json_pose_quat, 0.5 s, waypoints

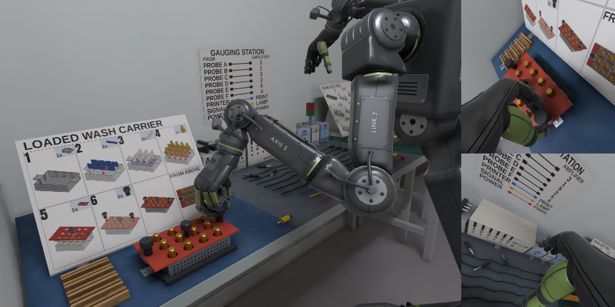R 424 51 363, 0 0 -100, 100 0 0, 96, tips 15 -12 123, 21 106 124, 4 106 125, -13 107 122, -28 104 102. L 144 554 77, 2 -18 -98, 11 -98 18, 22, tips 16 -28 124, 24 -66 125, 6 -65 125, -10 -40 65, -21 -39 59. Base. Camera -444 750 394, 89 -36 -29, -39 -92 -6
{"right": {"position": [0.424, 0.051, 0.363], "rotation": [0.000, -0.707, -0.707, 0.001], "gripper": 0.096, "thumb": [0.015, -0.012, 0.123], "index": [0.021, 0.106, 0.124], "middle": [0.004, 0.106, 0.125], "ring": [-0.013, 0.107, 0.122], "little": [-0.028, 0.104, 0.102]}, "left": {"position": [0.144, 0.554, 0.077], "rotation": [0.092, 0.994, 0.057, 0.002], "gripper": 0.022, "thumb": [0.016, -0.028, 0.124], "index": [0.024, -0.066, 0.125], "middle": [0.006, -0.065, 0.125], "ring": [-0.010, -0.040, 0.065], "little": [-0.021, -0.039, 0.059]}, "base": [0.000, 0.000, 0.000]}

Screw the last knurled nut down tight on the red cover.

{"right": {"position": [0.423, 0.051, 0.363]}, "left": {"position": [0.145, 0.553, 0.076], "rotation": [0.089, 0.949, -0.300, -0.028], "gripper": 0.006, "thumb": [0.017, -0.047, 0.118], "index": [0.023, -0.055, 0.122], "middle": [0.006, -0.055, 0.121], "ring": [-0.009, -0.040, 0.059], "little": [-0.021, -0.040, 0.054]}}
